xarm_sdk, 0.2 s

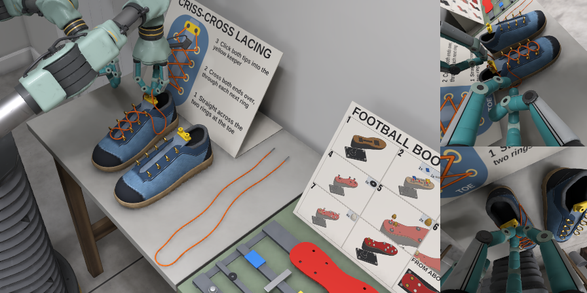R 600 -15 149, -8 -8 -99, -58 -81 11, 0, tips 0 -4 144, 7 7 146, -7 6 146. L 514 64 141, 28 -72 -64, -95 -31 -6, 22, tips 0 -28 101, 12 -7 146, -12 -7 147. Base. Camera 287 -1073 1000, 31 65 -70, 90 -43 0
right.set_servo_cartesian([600.5, -15.0, 149.0, 173.5, 1.0, -35.7])
right.set_gripper_position(0)
right.move_thumb(0.0, -4.1, 144.5)
right.move_index(7.2, 7.2, 145.8)
right.move_middle(-6.8, 5.7, 145.7)
left.set_servo_cartesian([513.7, 64.4, 141.4, -174.6, -50.1, -76.0])
left.set_gripper_position(129)
left.move_thumb(0.0, -28.4, 100.8)
left.move_index(12.1, -7.0, 146.2)
left.move_middle(-12.2, -6.6, 146.8)
base.move(0.0, 0.0, 0.0)

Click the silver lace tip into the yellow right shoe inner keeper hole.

right.set_servo_cartesian([600.8, -15.7, 146.0, 173.5, 1.0, -35.7])
right.set_gripper_position(25)
right.move_thumb(0.0, 9.6, 135.7)
right.move_index(-10.5, -1.3, 134.9)
right.move_middle(10.1, -2.5, 134.7)
left.set_servo_cartesian([513.7, 64.4, 141.4, -174.7, -50.1, -75.8])
left.set_gripper_position(128)
left.move_thumb(0.0, -28.4, 102.5)
left.move_index(12.2, -7.1, 146.2)
left.move_middle(-12.6, -6.6, 146.7)
